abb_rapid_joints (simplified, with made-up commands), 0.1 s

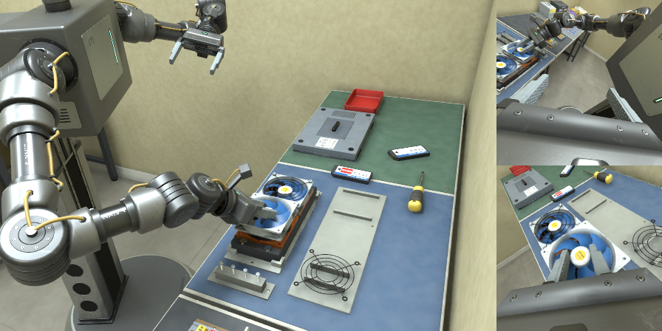R joints 27 63 -43 116 -31 -19 -111, 536 -296 96, 64 49 -59, 61 -79 1, 38. L joints 58 40 -34 133 -64 27 -84, 349 70 337, -28 -88 -38, -95 20 24, 110. Torso joints 756. Base. Camera 553 -1069 717, -5 84 -54, 100 2 -7
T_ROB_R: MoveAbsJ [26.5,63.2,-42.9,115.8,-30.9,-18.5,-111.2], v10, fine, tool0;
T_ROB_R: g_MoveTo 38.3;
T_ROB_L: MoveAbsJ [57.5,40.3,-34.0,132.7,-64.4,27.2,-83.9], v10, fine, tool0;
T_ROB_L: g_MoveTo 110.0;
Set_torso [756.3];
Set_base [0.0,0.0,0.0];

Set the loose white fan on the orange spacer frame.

T_ROB_R: MoveAbsJ [24.9,61.7,-43.5,114.3,-28.8,-18.7,-113.8], v150, fine, tool0;
T_ROB_R: g_MoveTo 28.6;
T_ROB_L: MoveAbsJ [57.5,40.4,-34.0,132.9,-64.4,27.2,-83.9], v10, fine, tool0;
